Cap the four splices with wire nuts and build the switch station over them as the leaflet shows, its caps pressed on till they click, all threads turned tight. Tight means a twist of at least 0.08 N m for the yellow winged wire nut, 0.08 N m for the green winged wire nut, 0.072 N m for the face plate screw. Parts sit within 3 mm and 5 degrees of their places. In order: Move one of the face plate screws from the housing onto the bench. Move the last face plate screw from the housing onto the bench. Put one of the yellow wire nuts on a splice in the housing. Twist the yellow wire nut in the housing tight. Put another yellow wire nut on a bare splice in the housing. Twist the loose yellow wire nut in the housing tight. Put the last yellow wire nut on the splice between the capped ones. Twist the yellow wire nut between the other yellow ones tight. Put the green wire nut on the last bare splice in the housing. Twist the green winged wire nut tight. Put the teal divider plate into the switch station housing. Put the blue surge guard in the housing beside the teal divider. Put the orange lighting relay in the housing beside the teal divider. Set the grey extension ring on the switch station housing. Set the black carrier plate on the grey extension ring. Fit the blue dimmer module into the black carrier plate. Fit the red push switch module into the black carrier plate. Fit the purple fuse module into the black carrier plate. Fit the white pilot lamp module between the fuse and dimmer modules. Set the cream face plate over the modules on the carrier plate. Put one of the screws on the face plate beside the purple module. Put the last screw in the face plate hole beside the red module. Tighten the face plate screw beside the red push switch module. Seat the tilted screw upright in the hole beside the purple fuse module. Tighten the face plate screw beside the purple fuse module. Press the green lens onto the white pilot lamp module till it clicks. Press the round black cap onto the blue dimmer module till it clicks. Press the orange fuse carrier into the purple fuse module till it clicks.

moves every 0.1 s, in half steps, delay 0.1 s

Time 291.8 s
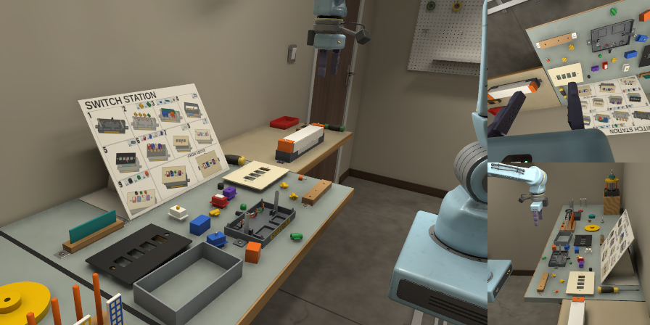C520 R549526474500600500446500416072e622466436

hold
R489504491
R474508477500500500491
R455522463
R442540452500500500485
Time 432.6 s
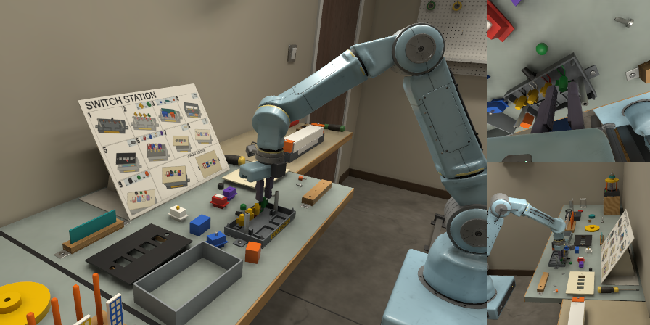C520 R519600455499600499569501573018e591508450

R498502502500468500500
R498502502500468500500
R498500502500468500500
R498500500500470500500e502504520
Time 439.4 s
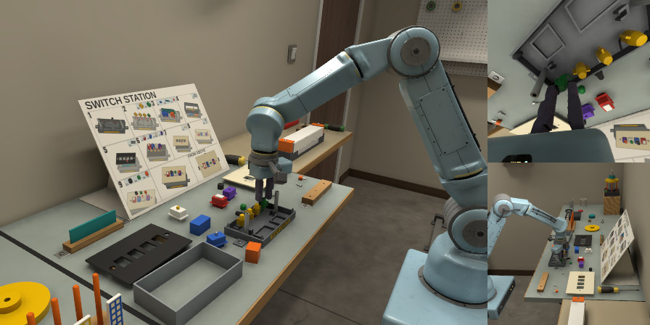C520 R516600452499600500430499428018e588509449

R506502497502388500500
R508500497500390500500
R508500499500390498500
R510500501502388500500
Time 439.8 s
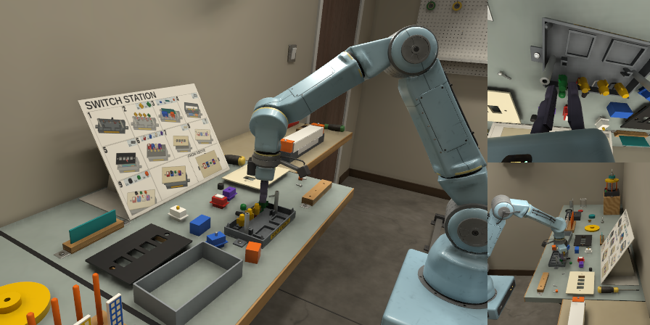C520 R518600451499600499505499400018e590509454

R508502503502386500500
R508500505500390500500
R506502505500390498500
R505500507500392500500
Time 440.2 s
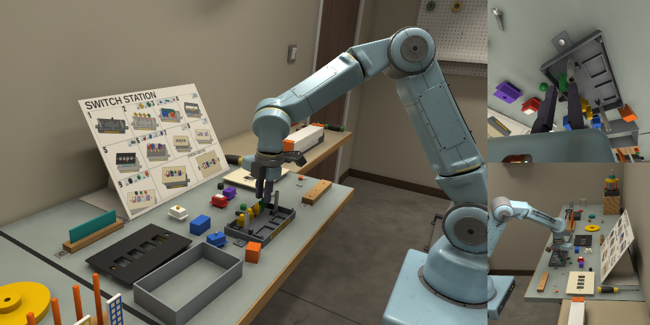C520 R519600452499600500578500437018e591510460

R503500506500394500500e506510537
R503500508500394500500
R501500508500394500500
R499500508500394500500
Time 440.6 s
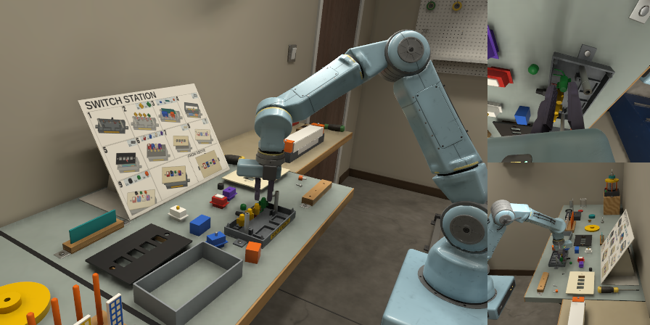C520 R520600453499600499599501512018e592512467

R497500510502392500500
R495502508502394500500
R493502505500396500500e495526546
R493504505500398500500
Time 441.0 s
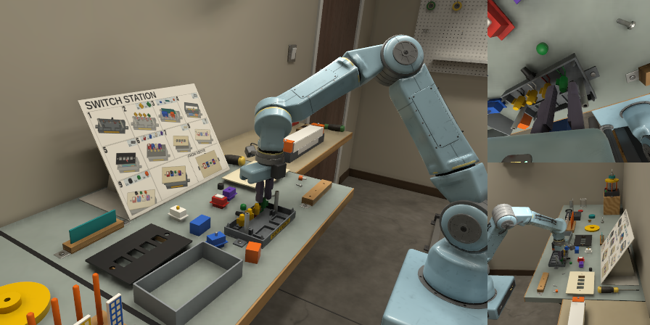C520 R519600455499600500561501580018e592516475

R493508505500410500500
R496516500500444498500
R498522500500480498494
R498516496
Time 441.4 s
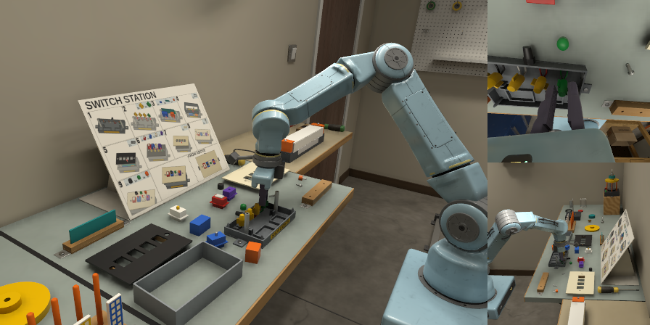C520 R518604455499600500521501598018e590520480

R500504496500508500500
R502500498500540502500e503496494
R504500498500576502497
R504500496500598500500
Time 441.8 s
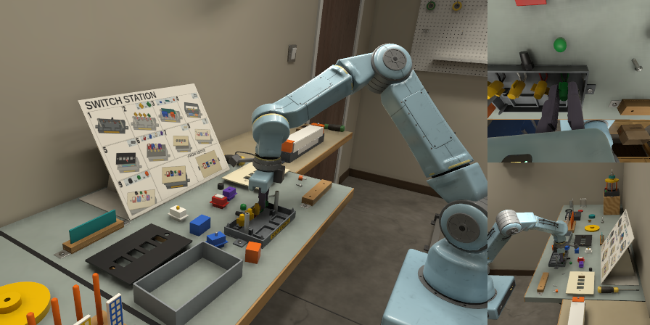C520 R519604455499600500548501588013e590520478

R504500496500604500500
R503500494498604500500
R503500494500606500500
R501500494500608500500
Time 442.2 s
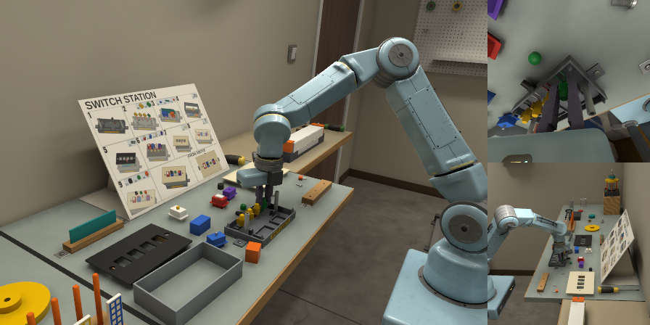C520 R519604454499600499596501528013e590515471

R499500494500608502500
R497500494500606502500
R497500494500608500500e495490471
R495500493500610500500
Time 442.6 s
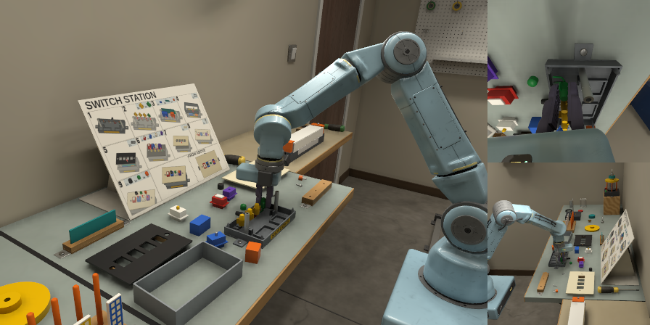C520 R519604453499600499587500450013e590512464

R492500495500614500500
R492500497500612502500
R490500499500612502500
R490500499500610500500
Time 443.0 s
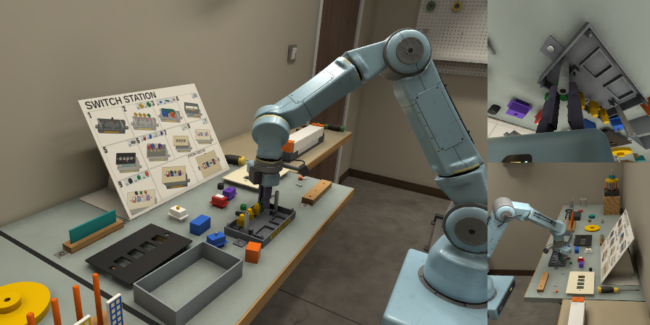C520 R518605452499600499520500402013e589510457

R490498501500610500500
R490498503500612500500
R491498505500612502500
R491498507500612502500
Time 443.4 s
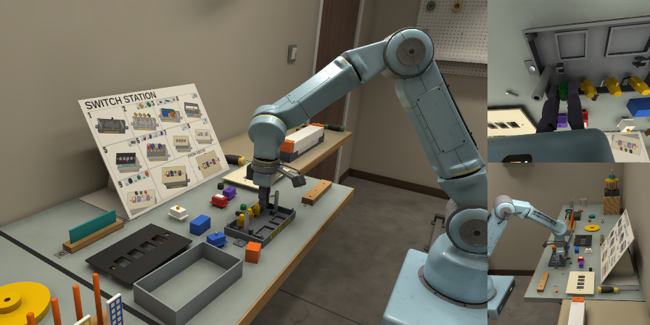C520 R517605452499600500441499419013e587510451

R493498507500612500500e494500481
R495498508500612500500
R497498508498610500500
R497498510498612500500
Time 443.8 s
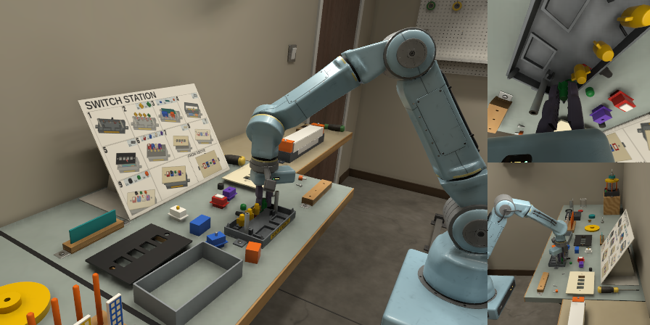C520 R516605453499600499401499490013e586510446

R499498508500612500500
R501498508500612500500
R503498508500614500500
R503498506500612500500
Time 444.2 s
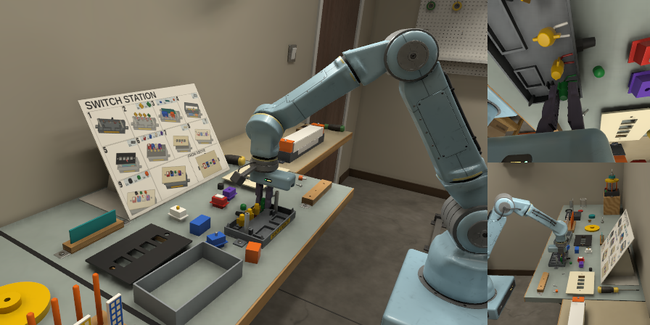C520 R517605454499600499426500568013e584509440

R504498504500610500500
R506498505500610500500
R506498503500608502500
R506498501500602502500
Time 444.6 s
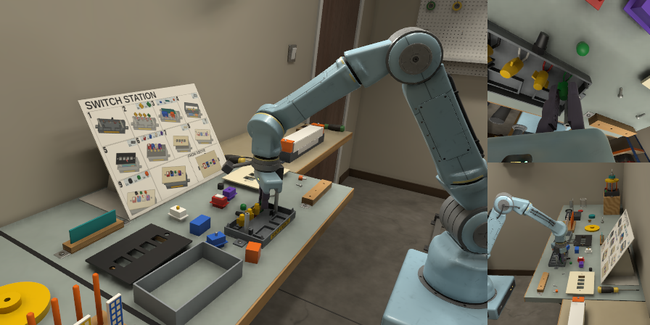C520 R518605455499600500499500600013e584509434

R504498500498578500500e499500488
R502498500498540500500
R500498502
hold
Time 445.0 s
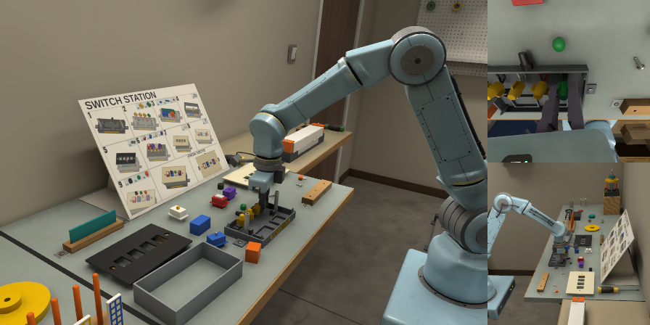C520 R518605455499600499535501594013e584509432

hold
R500496504502500500505
R500492504502492500500
R498482504500460500500
R496478504500426500500
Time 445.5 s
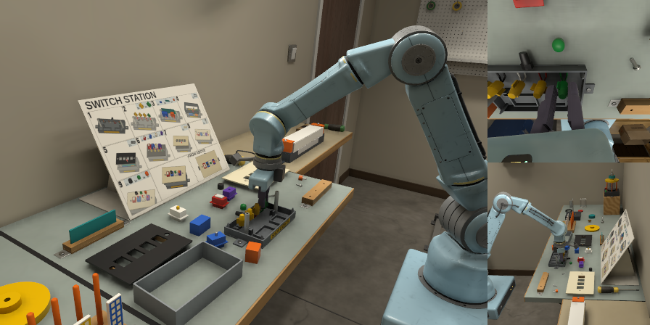C520 R518603455499600500524501597018e585509433

R494484501500402500500
R492492499500392500500
R492500497502392500500
R492502495502390500500
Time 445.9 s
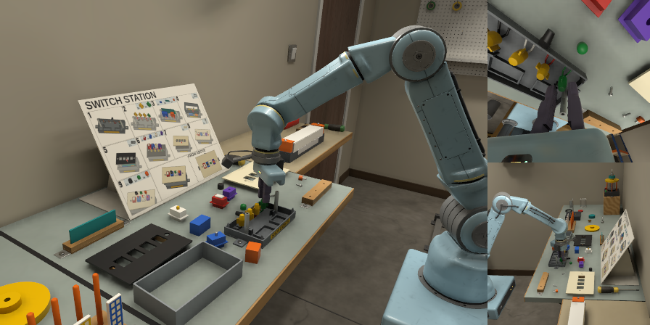C520 R517601455499600500449500586018e586508438

R493500493502388500500
R495500493500384500500
R497500492500386498500
R497500492502386498500
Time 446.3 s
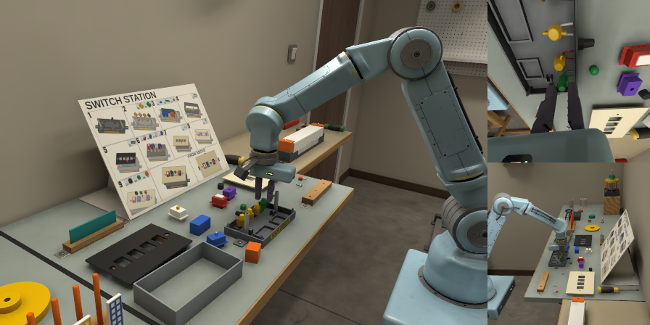C520 R516601454499600499402499519018e586509443

R499500490502384500500e507502529
R503500490500386500500
R505500492500384500500
R505500492500388500500
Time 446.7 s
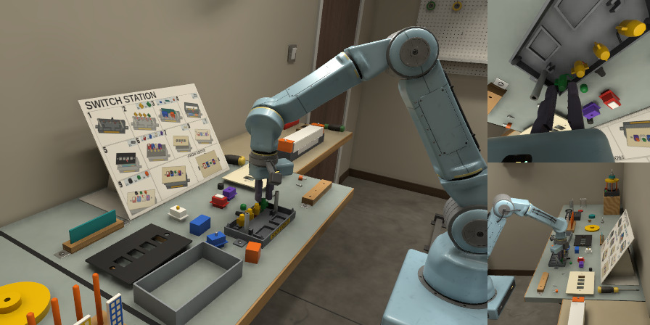C520 R516601452499600499422499437018e588509449

R507500495502390500500
R508502497502390500500
R510502497500390500500
R510500499500390500500
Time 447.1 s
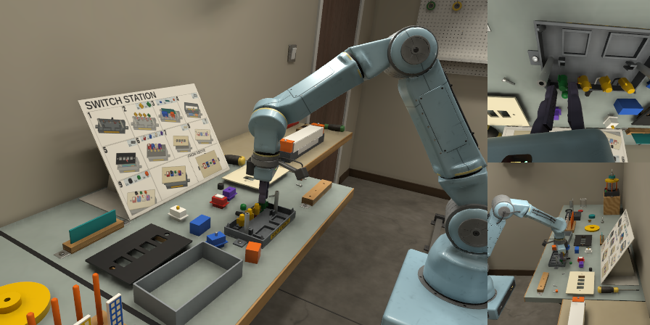C520 R518601451499600499493499400018e589509453

R508500501502390500500
R508500503502390500500
R508502505500392498500e506506537
R507500507500390500500
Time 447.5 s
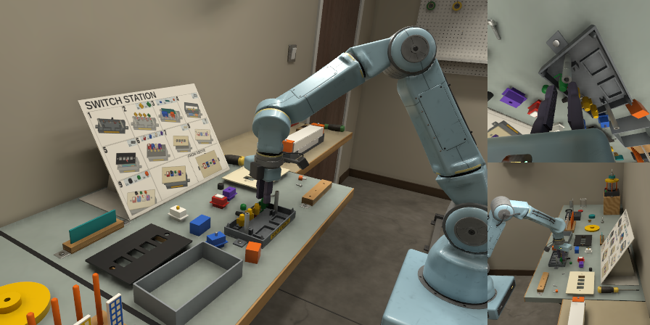C520 R519601451499600500569500427018e591510459

R503500508500390500500
R503500508500390500500
R501500508500390500500
R499500508500390500500
